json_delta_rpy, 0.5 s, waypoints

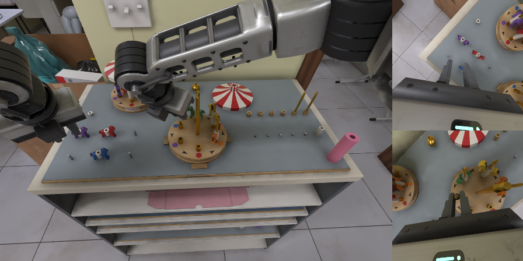R 482 32 95, 44 -24 -87, -48 -88 0, 12. L 400 271 119, 36 22 -91, 52 -85 0, 26. Base. Head -2 48. Camera 119 -2 431, 67 -2 -74, -3 -100 0

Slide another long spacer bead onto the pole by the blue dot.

{"right": {"position": {"x": 0.0, "y": 0.1, "z": -19.0}, "rotation": {"roll": 0.1, "pitch": 0.0, "yaw": 0.1}, "grip": 0.25}, "base": {"forward": -0.1, "left": 0.0, "turn_left": 0.0}, "head": {"pan": -0.1, "tilt": 0.0}}
